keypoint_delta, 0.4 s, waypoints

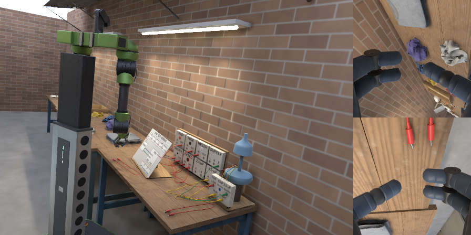R -377 697 2084, -21 96 18, -78 -6 -63, 25, tips 0 -21 130, 12 20 131, -12 20 131. L -774 390 2335, 42 66 63, -83 55 -3, 24, tips 0 21 130, 12 -20 131, -12 -20 130. Base. Camera 808, 2 19 98, 99 -13 0

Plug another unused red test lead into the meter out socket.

R501552491510504478520505481t500499500i500500500m500500500 L500500500496502499504497500t500499500i500500500m500500500 B500500500
